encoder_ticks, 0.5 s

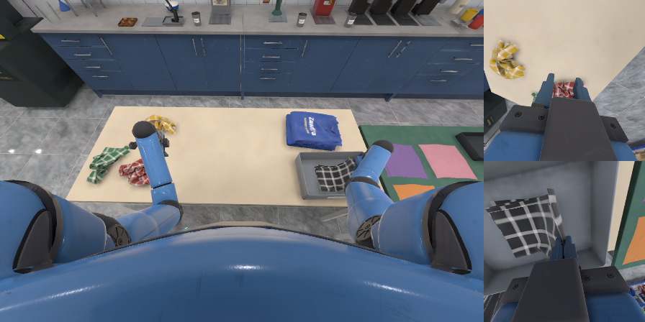R joints 45 37 45 -6 -76 -45, 473 -639 131, 0 -14 -99, 2 -99 14, 7. L joints 21 14 102 -2 -102 -103, 524 391 248, 21 12 -97, -96 -14 -23, 40. Torso joints 839. Base. Head 0 62. Camera 95 0 945, 47 0 -88, 0 -100 0
2560,2468,2557,1981,1180,1539,7,2283,2204,3211,2024,888,881,40,839,0,0,2048,2049,2754

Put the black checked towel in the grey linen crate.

2560,2465,2574,1981,1166,1538,7,2282,2207,3218,2024,877,881,40,817,0,0,2048,2050,2754
